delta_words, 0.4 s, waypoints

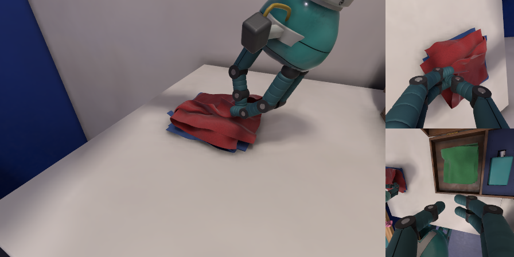R 416 -36 104, -27 95 14, 85 31 -42, 15, tips 0 -17 145, 12 16 147, -12 16 146. L 75 136 253, -27 93 26, -56 -37 74, 0, tips 0 -1 143, 12 -1 147, -12 -2 147. Base. Head 26 35. Camera 192, 0 58 81, 100 0 0

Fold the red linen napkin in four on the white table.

R right 0t500500500i500499500m500500500 L right 3 down 2 near 1 tipaway 7 ccw 10 tipleft 1t500480487i500518489m500518489 B500500500
